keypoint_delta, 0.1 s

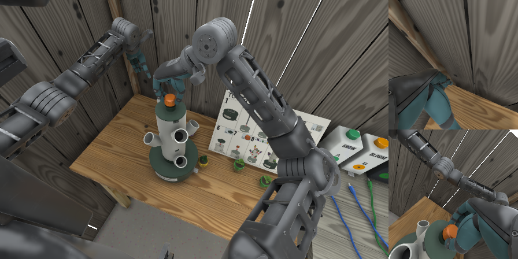R -52 367 394, -1 100 4, -92 -2 38, 26, tips 15 25 124, 24 66 125, 6 65 125, -10 43 56. L -205 521 730, 30 94 -18, 46 -30 -83, 96, tips 16 17 120, 21 -108 123, 4 -112 123, -12 -112 119. Base. Camera 779, 4 79 61, 100 -5 0

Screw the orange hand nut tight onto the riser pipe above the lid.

R499500501483501494527501506t501520494i498490498m499490496r500500500 L500499501500501500500501500t500501500i501496498m500499500r500500500 B500500500
